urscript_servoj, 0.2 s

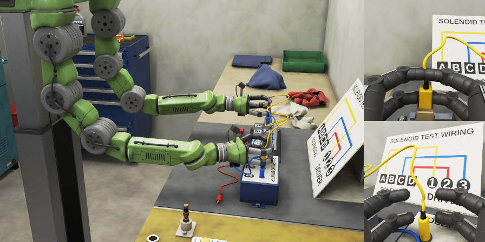R joints 0 -3 32 60 100 -26 4, 717 -100 109, 92 38 0, 38 -92 -2, 32, tips 18 -26 131, 18 22 131, -18 21 130, -18 -22 131. L joints 8 -5 26 74 61 -11 35, 712 248 128, 100 0 0, 0 -100 0, 0, tips 18 5 129, 18 -4 129, -18 -12 129, -18 15 129. Torso joints 745. Base. Camera 709 -1334 682, -21 91 -37, 98 22 -1
servoj([-0.0074, -0.0610, 0.5605, 1.0500, 1.7421, -0.4460, 0.0728]) # right
rq_move(191) # right
set_thumb([0.018, -0.026, 0.131]) # right
set_index([0.018, 0.022, 0.131]) # right
set_middle([-0.018, 0.021, 0.130]) # right
set_ring([-0.018, -0.022, 0.131]) # right
servoj([0.1366, -0.0849, 0.4453, 1.2986, 1.0589, -0.1899, 0.6187]) # left
rq_move(255) # left
set_thumb([0.018, 0.005, 0.129]) # left
set_index([0.018, -0.004, 0.129]) # left
set_middle([-0.018, -0.012, 0.129]) # left
set_ring([-0.018, 0.015, 0.129]) # left
set_torso([0.745])
set_base([0.000, 0.000, 0.0000])

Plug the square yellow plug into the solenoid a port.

servoj([-0.0091, -0.0554, 0.5605, 1.0426, 1.7372, -0.4425, 0.0746]) # right
rq_move(199) # right
set_thumb([0.018, -0.022, 0.130]) # right
servoj([0.1369, -0.0501, 0.3655, 1.3148, 1.1122, -0.1841, 0.5592]) # left
set_thumb([0.019, -0.015, 0.111]) # left
set_index([0.018, 0.027, 0.100]) # left
set_middle([-0.018, 0.019, 0.102]) # left
set_ring([-0.018, -0.018, 0.103]) # left
set_torso([0.744])
set_base([0.000, 0.000, -0.0005])
